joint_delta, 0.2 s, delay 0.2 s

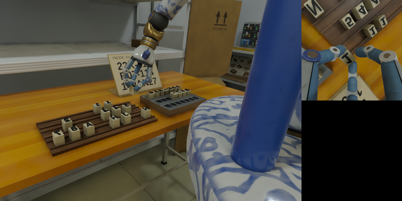R joints -11 48 28 95 6 43 -37, 437 340 98, -22 35 -91, 47 86 21, 24, tips 0 -22 146, 13 8 143, -19 13 146. Torso joints 519. Base. Camera -266 293 315, 93 -3 -37, -2 -100 5

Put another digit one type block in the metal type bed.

R619491499519485545397485t500505498i500500500m505494498 B500500500
